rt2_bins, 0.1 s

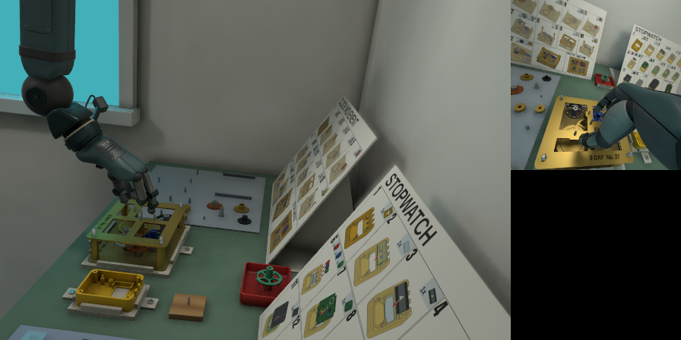R 458 -223 888, 30 19 -94, 52 -85 -1, 32, tips 15 14 125, 15 79 125, 7 44 74. Base. Camera 257 -950 1230, 49 80 -33, 87 -49 10

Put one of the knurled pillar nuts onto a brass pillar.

0 136 133 132 124 132 140 201 128 127 128 128 128 128 128 128 128 128 128 128
